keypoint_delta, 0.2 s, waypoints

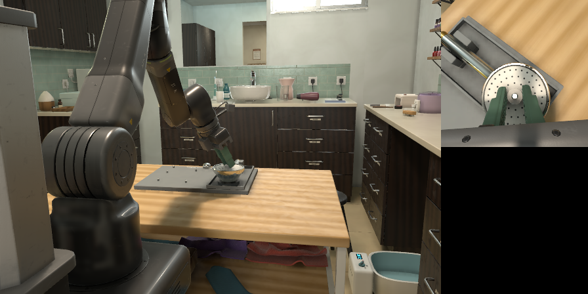R 17 278 1114, 42 87 25, 51 0 -86, 21. Base. Camera 360, 0 20 98, 100 2 0

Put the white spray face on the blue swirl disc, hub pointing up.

R500501500504500494497500504
